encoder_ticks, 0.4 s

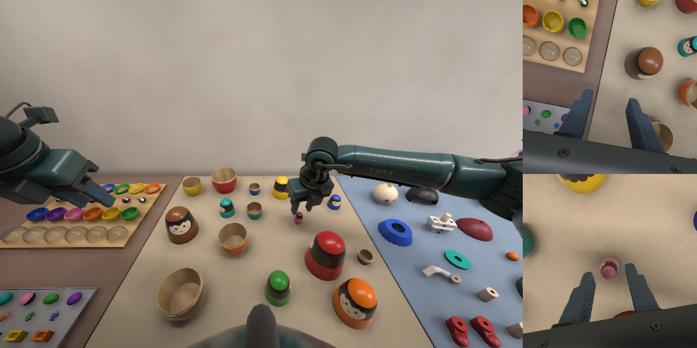R joints 89 37 -92 104 -99 81 53, 480 -121 865, 17 4 -98, 25 -97 0, 37. L joints 135 82 -107 132 -82 94 50, 356 320 1020, 33 0 -94, 1 -100 0, 41. Torso joints 312. Base. Head 0 36. Camera 117 0 1256, 81 0 -59, 0 -100 0
3065,2467,996,3232,916,2972,2656,37,3582,2985,829,3551,1112,3116,2616,41,312,0,0,2048,2048,2457

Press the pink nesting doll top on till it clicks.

3036,2455,981,3217,886,2946,2659,37,3582,2985,829,3551,1112,3115,2616,41,313,0,0,2048,2047,2457
